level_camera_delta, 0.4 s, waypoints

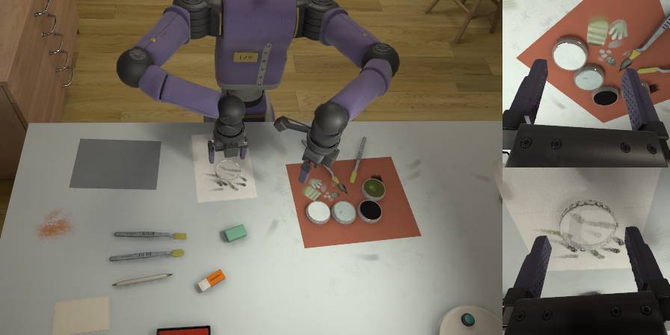R 23 908 630, 0 100 0, 98 0 22, 68. L 217 828 557, 0 100 1, 59 0 81, 68. Camera 958, 8 83 55, 100 -9 0

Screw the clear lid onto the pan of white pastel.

R500499500500500500500 L517537457499435500500
